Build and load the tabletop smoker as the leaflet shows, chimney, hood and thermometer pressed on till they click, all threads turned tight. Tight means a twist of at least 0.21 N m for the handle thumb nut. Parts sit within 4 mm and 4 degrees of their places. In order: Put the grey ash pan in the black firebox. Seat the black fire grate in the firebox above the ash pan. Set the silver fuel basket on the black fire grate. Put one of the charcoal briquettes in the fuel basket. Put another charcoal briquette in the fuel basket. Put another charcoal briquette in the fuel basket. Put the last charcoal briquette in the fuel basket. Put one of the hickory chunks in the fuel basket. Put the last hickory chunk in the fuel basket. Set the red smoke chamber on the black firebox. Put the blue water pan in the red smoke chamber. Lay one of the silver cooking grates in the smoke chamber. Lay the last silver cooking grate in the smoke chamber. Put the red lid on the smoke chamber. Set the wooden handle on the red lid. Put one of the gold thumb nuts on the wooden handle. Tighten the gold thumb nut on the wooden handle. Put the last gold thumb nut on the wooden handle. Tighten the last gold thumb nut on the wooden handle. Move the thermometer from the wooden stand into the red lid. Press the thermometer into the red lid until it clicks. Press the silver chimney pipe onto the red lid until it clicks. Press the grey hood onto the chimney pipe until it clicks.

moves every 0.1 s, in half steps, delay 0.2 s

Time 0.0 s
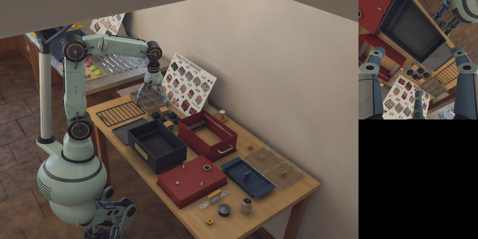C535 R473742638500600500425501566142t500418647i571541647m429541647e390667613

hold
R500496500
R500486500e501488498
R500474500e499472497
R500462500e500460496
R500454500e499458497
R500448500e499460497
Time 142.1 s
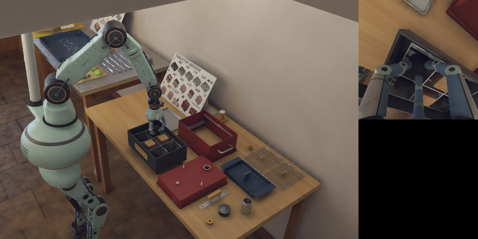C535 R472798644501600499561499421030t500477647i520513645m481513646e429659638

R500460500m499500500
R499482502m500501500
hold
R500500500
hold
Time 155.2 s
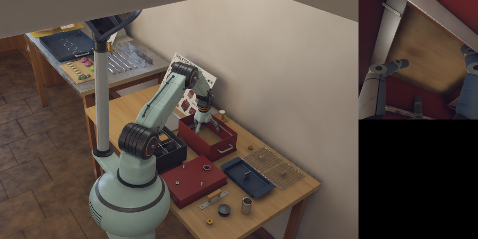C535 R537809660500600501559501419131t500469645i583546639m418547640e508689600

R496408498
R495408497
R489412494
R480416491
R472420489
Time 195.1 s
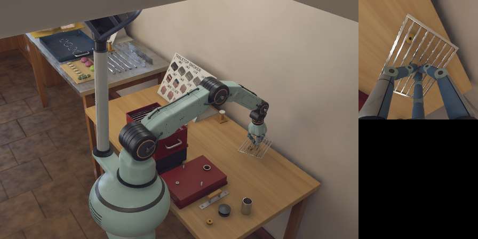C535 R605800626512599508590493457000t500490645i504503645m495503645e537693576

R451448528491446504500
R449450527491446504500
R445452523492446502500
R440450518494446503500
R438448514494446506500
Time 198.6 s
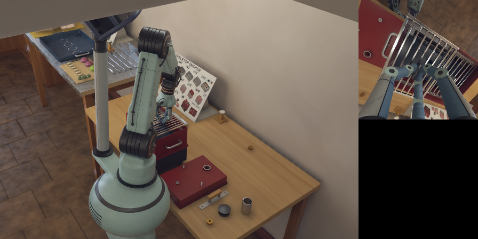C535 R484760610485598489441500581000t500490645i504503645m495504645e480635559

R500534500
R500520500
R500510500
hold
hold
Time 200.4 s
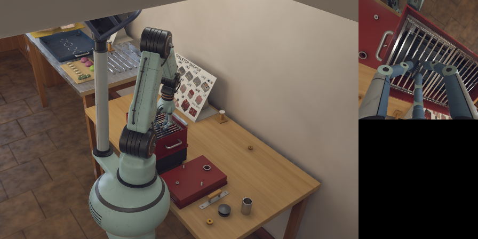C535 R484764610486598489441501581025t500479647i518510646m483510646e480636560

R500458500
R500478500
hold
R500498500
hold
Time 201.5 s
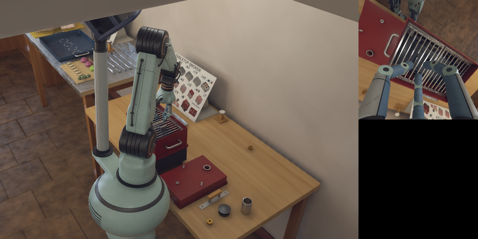C535 R483753611486598489441500581025t500479647i518510646m482510647e476633555

B493521501
B492525501
B490528501
B489530500
B489532500
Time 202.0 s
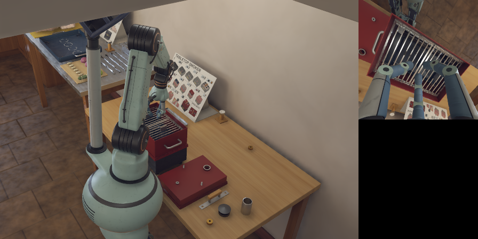C535 R473753618486598489441501581025t500479647i518510646m482510647e466633562

R500500500 B488534500
B487537501
B487537501
B487538501
B487539501
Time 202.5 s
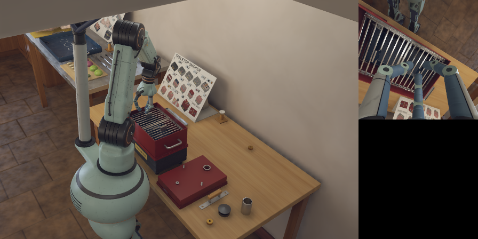C535 R457753629486598489441501581025t500479647i518510646m482510647e450633574

B487538501
B487537500
B487537500
B488535501
B488534501
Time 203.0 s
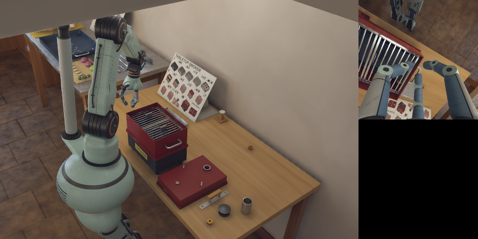C535 R439753641486598489441501581025t500479647i518510646m482510647e431633586

B489532500
B490529500
B491526501
B492523501
B493520500
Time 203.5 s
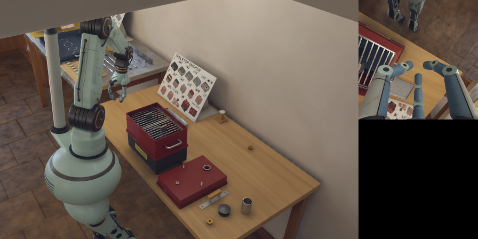C535 R423753652486598489441501580025t500479647i518510646m482510647e417633596

B495517500
B496513500
B497509500
hold
hold
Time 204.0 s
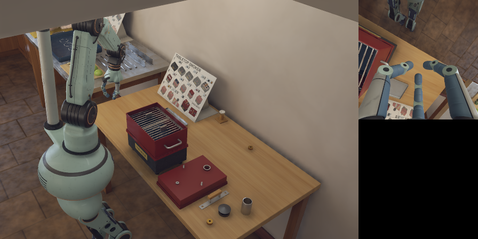C535 R415753658486598489441501580025t500479647i518510646m482510647e410633601

hold
hold
hold
hold
hold
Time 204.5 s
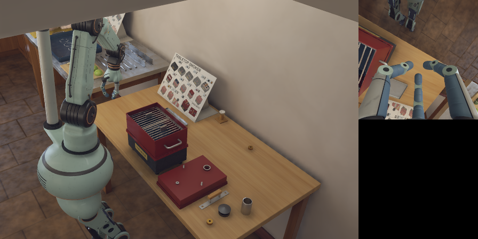C535 R415753658486598489441501580025t500479647i518510646m482510647e410633601

hold
R524502488498508499500t500505500i496498500m504497500
R553504474496518498500
R583504460496526498500t500505500m504497500
R606504450495534497500t500505500i496498500m505497500
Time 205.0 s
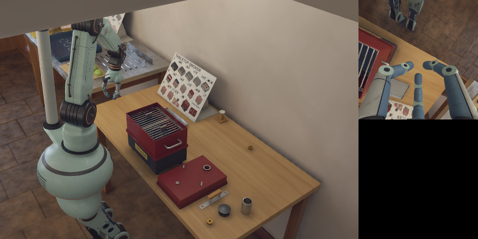C535 R420753655486598488446502584019t500483647i516509646m485509647e411633601

R615506446493538496500t500505500i496498500
R619508443491538495500t500505500i496498500m505498500
R619508443491538495500t500503500i496498500
R619508443491538495500t500505498i494497497m507496497
R621506442491540495500t500501500i498499500m501499500
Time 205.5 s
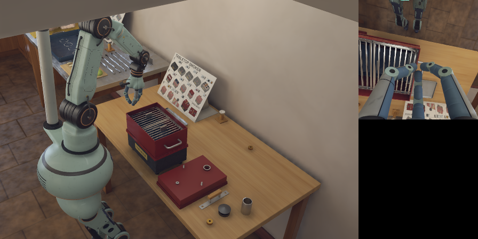C535 R451755641483598488477508597006t500490647i510506646m491506647e421635598

R619506443491538495500t500499500
R622508441489540494500
R619508443489538494500
R621508442489538494500
R621508444491538495500
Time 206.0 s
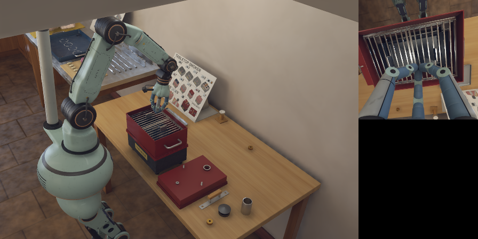C535 R484756626482597487514516598003t500490646i509505646m492505647e437641598

R622508441492540494500
R620508442490538493500
R621506442489538494500
R621508444489538494500
R620518446491538495500
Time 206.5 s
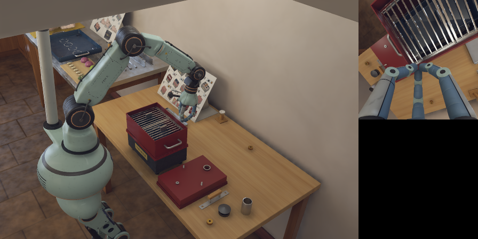C535 R519758609480597486551522583003t500490646i509505646m492505647e457654595

R618530445491538495500
R606552450491534495500
R592576459492528494500
R571604470494522494500
R547620480496514495500
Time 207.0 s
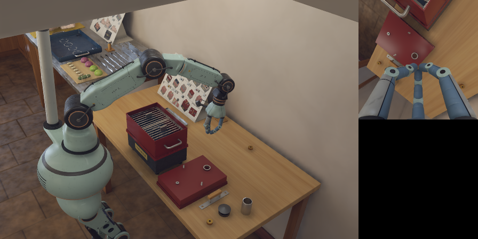C535 R546769596479597485574526563004t500490646i509505646m492505647e478679590

R524626490497506496500
R508626498499502497500
R501604503
R500578504
R501540503
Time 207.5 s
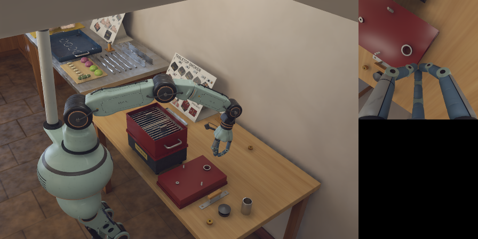C535 R552800593479597485578526557004t500490646i509505646m492505647e487704589

hold
hold
hold
Rt500489500
Rt500489499
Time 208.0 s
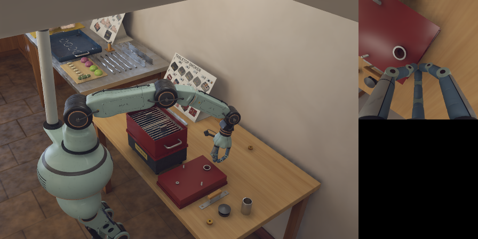C535 R552805594480597485578525557004t500490646i509505646m492505647e487707590

Rt500483502
Rt500479503
R500502500t500478502
Rt500479500
Rt500480498
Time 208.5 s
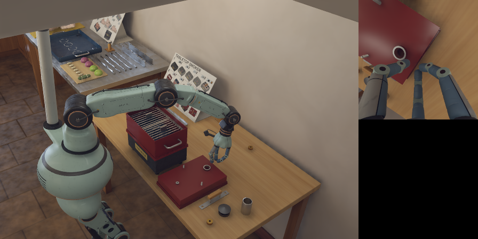C535 R552805594480597485578525557021t500463649i509505646m492505647e487707590

Rt500483498
hold
hold
R499524497
R497546496
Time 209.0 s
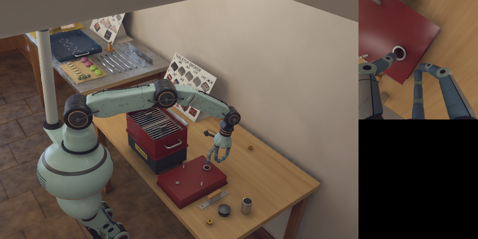C535 R552805594480597485578525557036t500440647i509505646m492505647e487707590

R499548497497500501500
R501540498
R500534500500500500500
R500530500
R500520500
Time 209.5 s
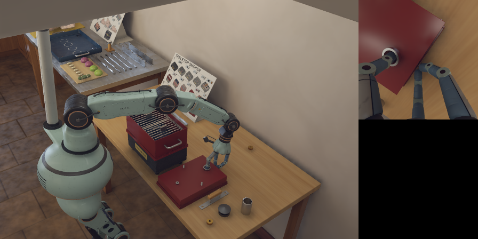C535 R552816593479596484578526557037t500440647i509505646m492505647e488717590

hold
hold
R500498500t500508500i496497500m505497500
hold
R500498500t500502500i496497500
Rt500505500i495498497m505498496
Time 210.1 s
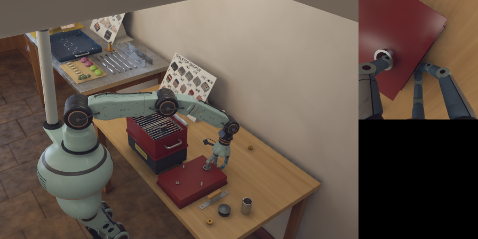C535 R552818593479597484578526557033t500443647i508504647m493504647e488719589

Rt500517499i483491487m517491487
Rt500529495i472485475m528485474
Rt500533493i469484470m532484469
Ri470485471m531484470
Rt500532493i468483471m533483470
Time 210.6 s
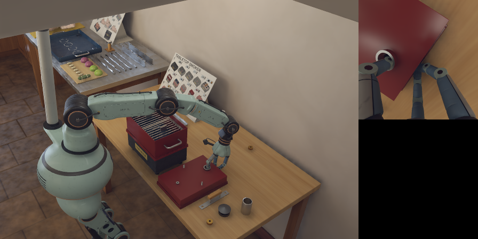C535 R552818593480597485578525557025t500449646i505501645m496501645e488718589

Rt500531493
hold
hold
R496488498500500500500
R494476494503500495500
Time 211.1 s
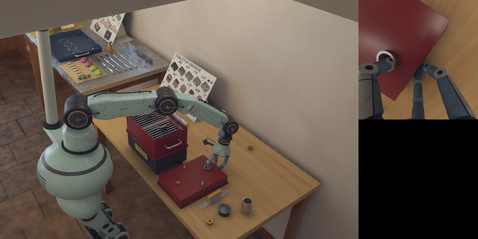C535 R552818593481597485579524557024t500450646i505502646m496502646e488717589

R493458492506500492500m533480468
R490444490508500489500i468480469
R489434487509500487500
R489436487508500489500
R487440486508500489500
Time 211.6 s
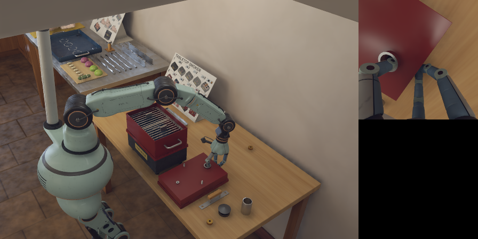C535 R551810592492599493580511558023t500453646i505504646m496504647e485694586

R483444484508500489500
R482444483510498490500
R479446484510498490500
R478446482508500489500
R477448483508500489500
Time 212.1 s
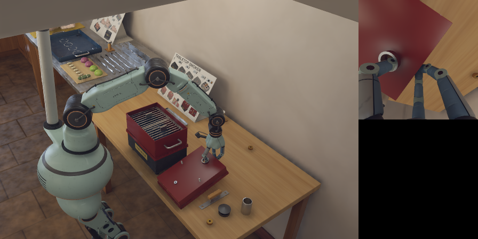C535 R548795588508600505580491559023t500453646i505504646m496504647e476673581

R475448482510498490500
R474452481510498490500
R470452479508500489500
R467452480508500489500
R467454480508498489500
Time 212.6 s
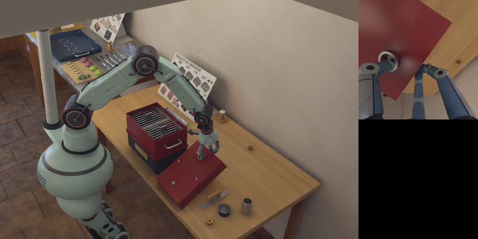C535 R542782583524596516577471556024t500453646i505504646m496504647e466658575

R468458479508498489500
R467458478510498490500
R467456478507498490500
R474454484505500496500
R483452493
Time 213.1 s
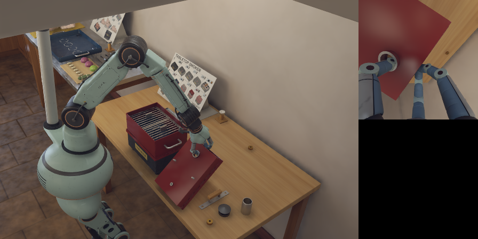C535 R535771578539588527571453552024t500452646i505504646m496504647e454647569

R489450499497498505500
R494448499
R496436498
R496422500
R496416500
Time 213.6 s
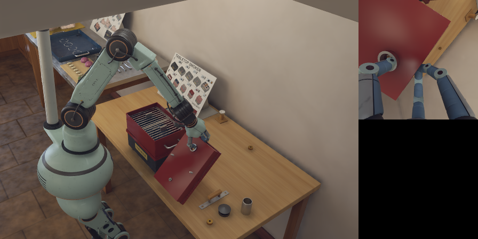C535 R532757576541586530569449551024t500451646i505503646m496503647e445641570

R498414499
R498416499
R498412499497500505500
R497414501
R497412501
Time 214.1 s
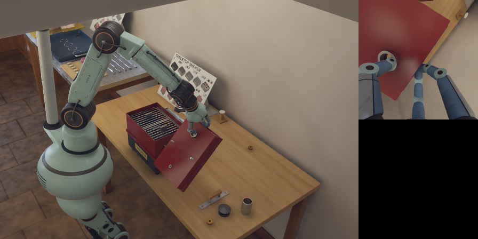C535 R532735576541586529569449551024t500451646i505503646m496503647e432634571

R497414501
R496414503496502507500
R493412505496504507500
R487414507495508509500
R479420514496514512500
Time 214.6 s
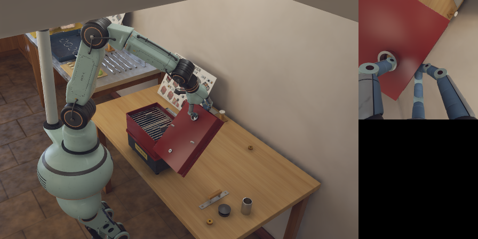C535 R532713576541586529570449550024t500451646i506503646m496503646e423631573

R475426521496520512500
R469440524495524513500
R466460525495526513500
R468478526497528514500
R468490526497528514500
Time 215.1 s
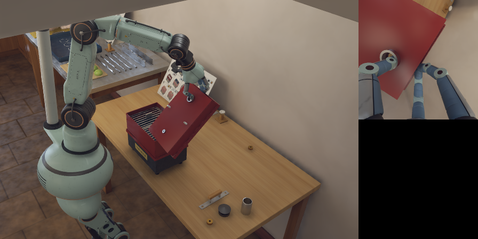C535 R526695581541589521581454537024t500450647i506502646m497502646e413629575

R466496525495530513500
R466500525495528513500
R465502527497528514500
R466502525497528514500
R466500525495530513500
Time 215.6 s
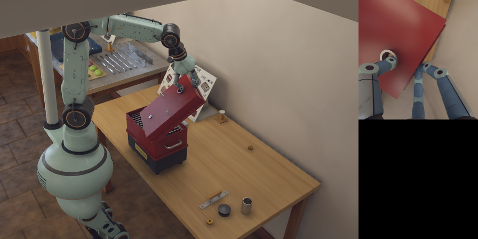C535 R517694587540591509590460515024t500450647i506502646m497502646e405628576

R465502527496530512500
R465500527497530510500
R466502525497530510500
R465502527498530508500
R465502527498530508500
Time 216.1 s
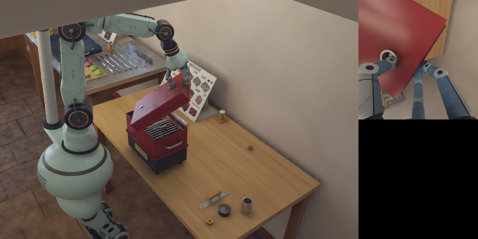C535 R507696595537593494592463488024t500450647i506502646m496502646e401627575

R465502527498530508500
R466502525499530506500
R466502525500530504500
R465502527500530504500
R465502527500528504500
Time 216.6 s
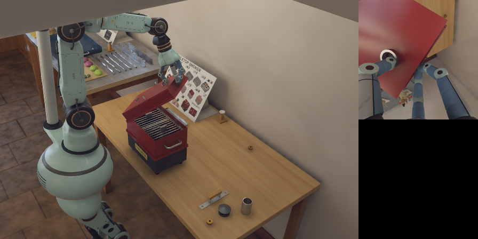C535 R499697601535592483586461466025t500449647i506502646m496502646e399627574

R465502527498528504500
R468502526498530504500
R468502526499530502500
R468502526500528500500
R465502527501528498500
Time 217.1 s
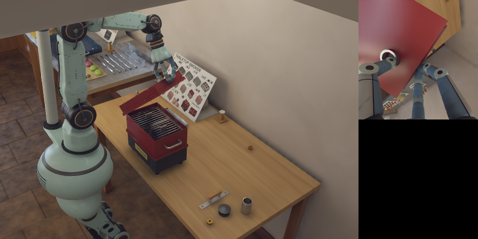C535 R490699608532589469570455445024t500449647i506502646m496502646e402627575

R466504525501528498500
R469506524501526498500
R476520519502518501500
R485530510503510504500
R494522503
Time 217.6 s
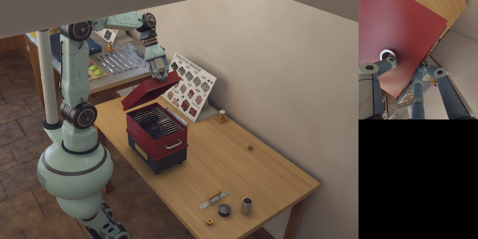C535 R482702614530586459553449432024t500449647i506502646m496502646e405628578

hold
R497496501507500504500
R497494501
R498494499509500505500
hold
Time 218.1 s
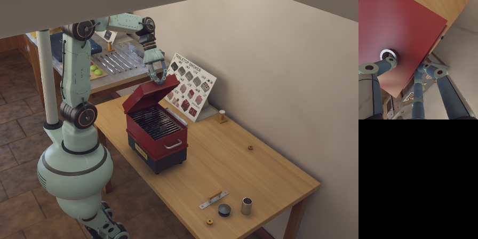C535 R481706614529586458551449431025t500449647i506502646m496502646e406628579

R499494502509500505500
hold
hold
hold
hold
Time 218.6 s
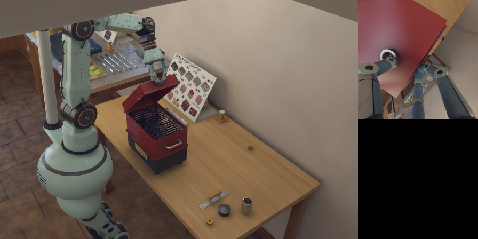C535 R481706615529587460551451430025t500449647i506502646m496502646e405628579

hold
hold
R497512501509502505500
R495526502512504507500
R496524503
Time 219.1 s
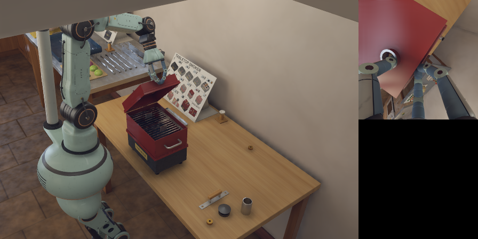C535 R481706615529587460551451430025t500449647i506502646m496502646e406628579

R497516501509502505500
R497514501
R499514497507500504500
R507518488511500508500
R518524475518500512500
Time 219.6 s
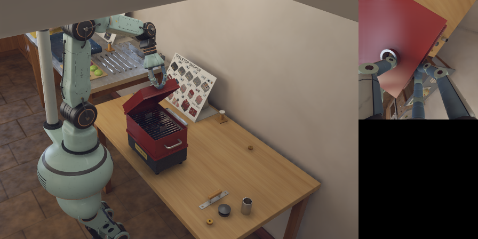C535 R481714615527589463550454427025t500449647i506502646m496502646e406628580

R522526467524500515500
R523528465524500515500
R522530467524500515500
R521534468523500517500
R519534469523500517500
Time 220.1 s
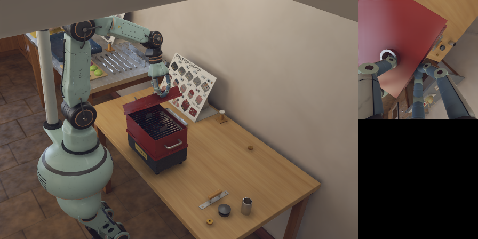C535 R486722608518595475554470422025t500449647i506502646m496502646e408628579

R518538471523500517500
R517538473522500514500
R516540474522500514500
R515542476524500515500
R516544479523500517500
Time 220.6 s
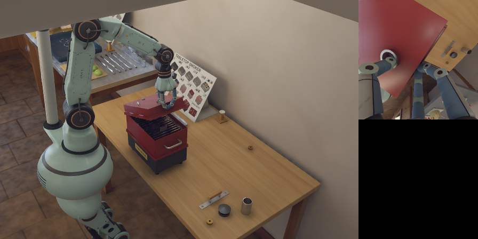C535 R491735600505600494557492418025t500449647i506502646m496502646e416630580

R513544480523500517500
R512544482522500514500
R509546482524500515500
R508546484523500517500
R509542487519500515500
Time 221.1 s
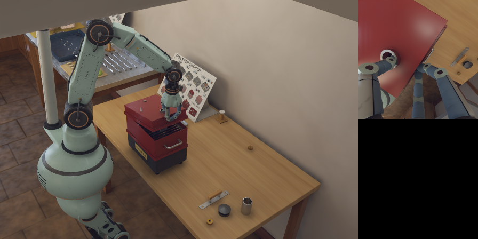C535 R495749595493599511557513419025t500449647i506502646m496502646e431634580

R507534490518498512500
R503522495515500510500
R500514496511500508500
R500512496510500507500
R500510496511500506500
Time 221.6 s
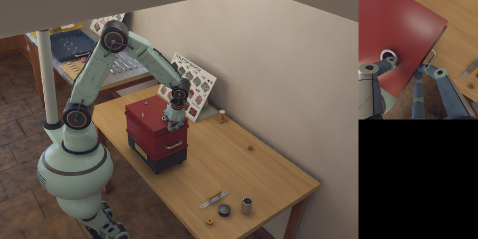C535 R496758593485597521556526421025t500449647i506503646m496503646e442639578

R501504498
hold
R498500499504500505500
hold
R498504499500500500500i468483471m531482470
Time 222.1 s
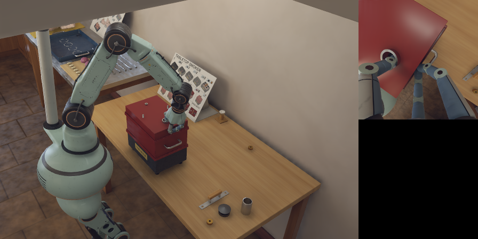C535 R496760593483596523555529422025t500449647i506502646m496502646e443640578

Rt500522496i483491486m516490485
Rt500505500i517511501m483510501
R501506498503498504500t500493500i537523502m461522502
R504508497500498500500t500490500i543525502m455525502
R506506497499498497500t500489500i534520500m465520500
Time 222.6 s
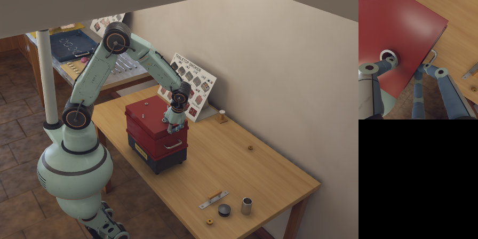C535 R496760593484596522555527421032t500450646i511506645m491506645e443640578

R504500497497498496500t500495500
R503484499t500499500
R500470500t500501500
R500454500
R500446500t500501500
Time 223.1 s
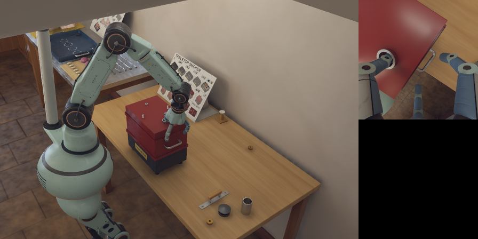C535 R497759592486597520557525422103t500439647i551530647m450529647e441639578

R499464502
hold
hold
hold
R509476491t500506500i495497500m505497500
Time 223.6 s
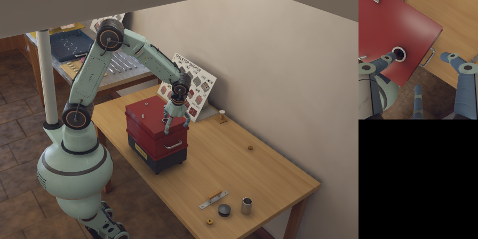C535 R497751592486597520557525422103t500440647i552530647m449529647e437637578

R520460479498500499500t500512500i490494500m510494500
R547488455493500496500t500511500i490494500m510494500
R571532431491498495500t500507500i490494500m510494500
R585556421490498493500t500504500i490494500m510494500
R587564417489500492500t500509500i491495500m505497500
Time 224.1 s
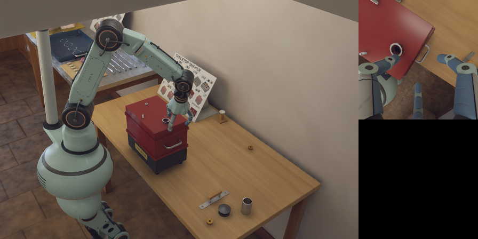C535 R504747586487598517558522421081t500451647i543525647m458524647e442639575

R584564420489500492500t500510500i496497500m505498500
R586564416490498490500t500505500i497498500m504498500
R585564418488498489500m502499500
R584568420487498491500t500505499i491495498m508495498
R578580426489498492500t500501500i499500500m501499500
